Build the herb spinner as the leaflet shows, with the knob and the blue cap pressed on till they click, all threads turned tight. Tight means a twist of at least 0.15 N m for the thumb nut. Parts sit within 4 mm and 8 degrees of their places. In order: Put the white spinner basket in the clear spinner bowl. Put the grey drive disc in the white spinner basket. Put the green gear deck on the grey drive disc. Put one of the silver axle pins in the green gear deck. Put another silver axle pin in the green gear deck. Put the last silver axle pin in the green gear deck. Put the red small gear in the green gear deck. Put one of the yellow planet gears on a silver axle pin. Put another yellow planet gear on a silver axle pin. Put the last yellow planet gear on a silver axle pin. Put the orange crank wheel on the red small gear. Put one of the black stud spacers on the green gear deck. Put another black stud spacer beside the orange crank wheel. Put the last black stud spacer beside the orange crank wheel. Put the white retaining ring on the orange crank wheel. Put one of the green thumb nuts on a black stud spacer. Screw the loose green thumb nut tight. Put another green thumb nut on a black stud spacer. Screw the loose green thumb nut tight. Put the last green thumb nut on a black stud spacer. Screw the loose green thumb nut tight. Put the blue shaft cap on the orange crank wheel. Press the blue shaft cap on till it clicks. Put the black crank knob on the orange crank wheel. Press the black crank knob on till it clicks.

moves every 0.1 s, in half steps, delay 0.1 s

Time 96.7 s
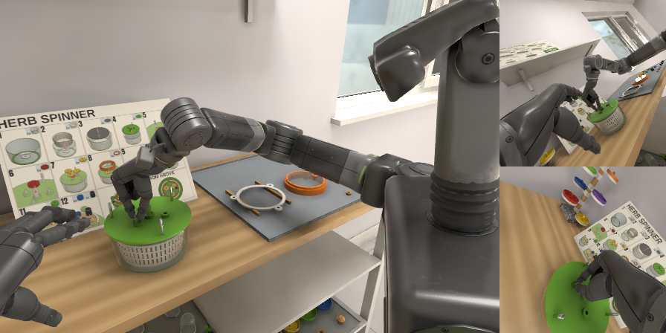C524 R443588388494600502404494527000t515535625i517552626m506543569r490541561l479540555e519567438 L442572330512564576490577437096t515512623i521394624m504394625r487393622l472396602e482559221

hold
hold
hold
hold
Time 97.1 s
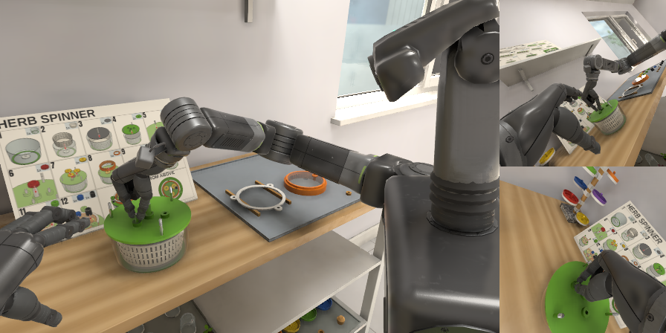C524 R443588388494600502404494527000t515535625i517552626m506543569r490541561l479540555e519567438 L442572330512564576490577437096t515512623i521394624m504394625r487393622l472396602e482559221

hold
R502494500t502509497i500495498m500501499
R504492499t503512496i501492497m500501498r500501498l500501499
R504492499m500500497l500501498
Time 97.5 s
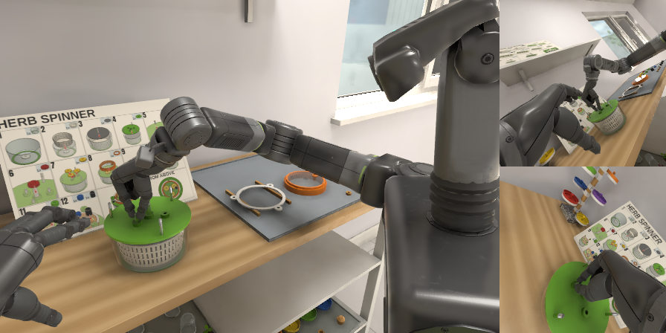C524 R443587388494600502404494527000t515535625i517552626m506544568r490541561l479540555e519567438 L442572330512564576490577437096t515512623i521394624m504394625r487393622l472396602e482559221

R504496497m500500497r500501497
Rt501512497m500500497l500501498
Ri501494498r500501498l500501498
hold
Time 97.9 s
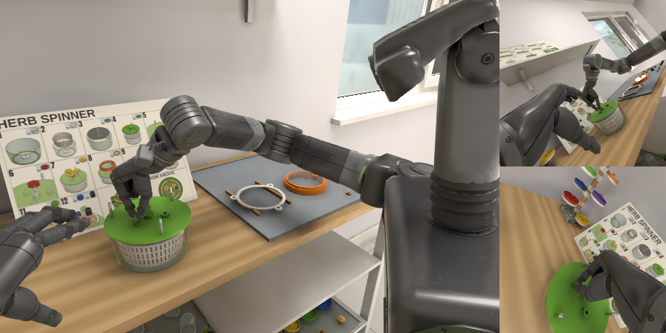C524 R443587387494600502404494527000t515535625i517550625m506544564r490542557l478542552e519566437 L442572330512564576490577437096t515512623i521394624m504394625r487393622l472396602e482559221

Rt502512496m500501499r500501499
hold
R502498502
R501500504
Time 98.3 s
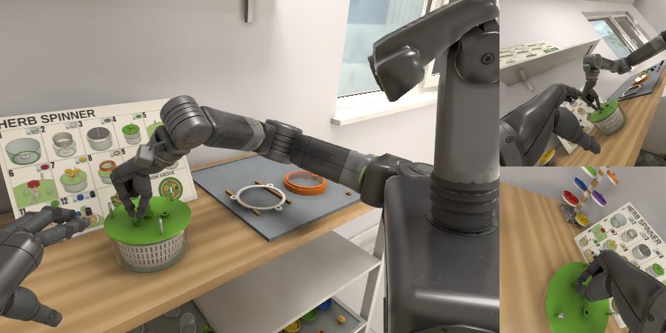C524 R443587387494600502404494527000t515535625i517551625m506545563r490543556l478542551e519566437 L442572330512564576490577437096t515512623i521394624m504394625r487393622l472396602e482559221

R501502504
R503504504
R502504502
R502502500
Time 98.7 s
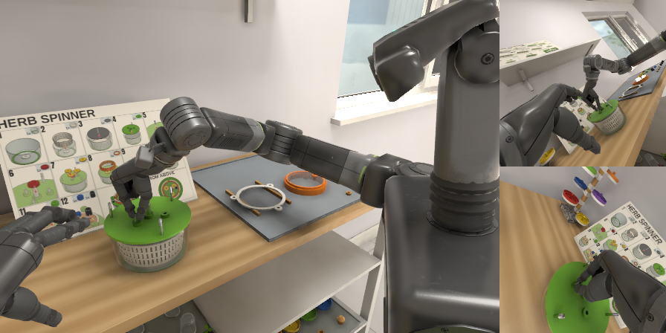C524 R443588388494600502404494527000t515535625i517551625m506545563r490543556l478542551e519567438 L442572330512564576490577437096t515512623i521394624m504394625r487393622l472396602e482559221

R502502500
R504502499
hold
R502500502
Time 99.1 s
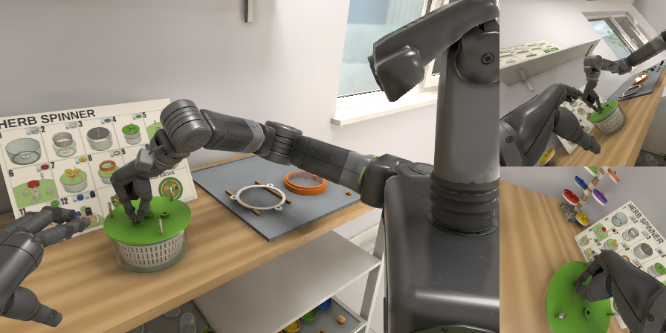C524 R443589388494600502404494527000t515535625i517551625m506545563r490543556l478542551e519567438 L442572330512564576490577437096t515512623i521394624m504394625r487393622l472396602e482559221

hold
R502498502
hold
hold
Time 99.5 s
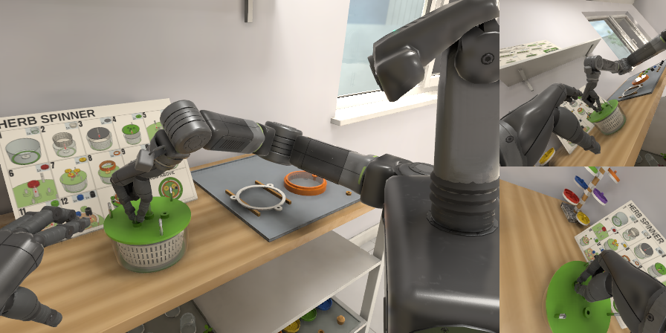C524 R443589388494600502404494527000t515535625i517551625m506545563r490543556l478542551e519567438 L442572330512564576490577437096t515512623i521394624m504394625r487393622l472396602e482559221

hold
R502502502
R504504501
R504506499
hold
